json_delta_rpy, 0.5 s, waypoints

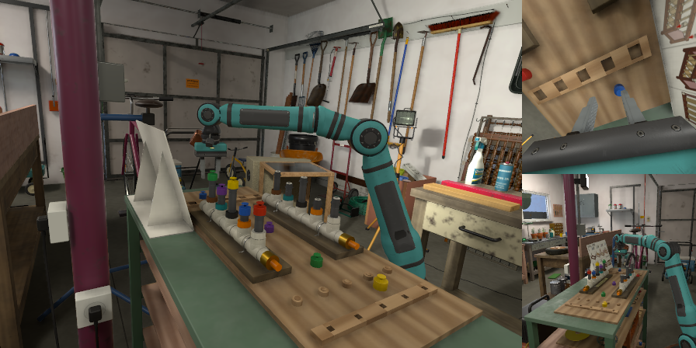R 647 -506 108, -1 0 -100, 97 -24 -1, 43. Camera 1126 525 376, -55 -80 -22, -83 55 6

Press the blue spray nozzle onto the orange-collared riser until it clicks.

{"arm": {"position": {"x": 17.2, "y": -26.7, "z": -38.1}, "rotation": {"roll": -0.3, "pitch": -0.2, "yaw": 0.0}}}
